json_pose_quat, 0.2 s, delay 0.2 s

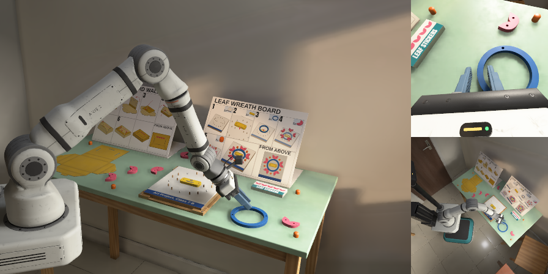R 715 54 804, 66 -22 -72, -32 -95 0, 31. Camera 175 -1041 1488, 31 89 -35, 95 -31 4
{"arm": {"position": [0.715, 0.054, 0.804], "rotation": [0.062, 0.914, -0.149, 0.372], "gripper": 0.031}}

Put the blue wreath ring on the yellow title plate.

{"arm": {"position": [0.715, 0.054, 0.798]}}
